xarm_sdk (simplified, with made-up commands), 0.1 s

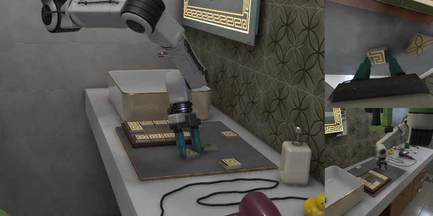R 729 -171 834, 15 -29 -94, 89 46 0, 49. Base. Camera 422 -1474 1349, 16 95 -27, 99 -15 3
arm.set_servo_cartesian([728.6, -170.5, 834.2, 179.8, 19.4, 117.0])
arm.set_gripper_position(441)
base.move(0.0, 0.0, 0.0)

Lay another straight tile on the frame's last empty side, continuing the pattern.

arm.set_servo_cartesian([728.7, -169.2, 846.9, 179.8, 19.3, 116.5])
arm.set_gripper_position(352)
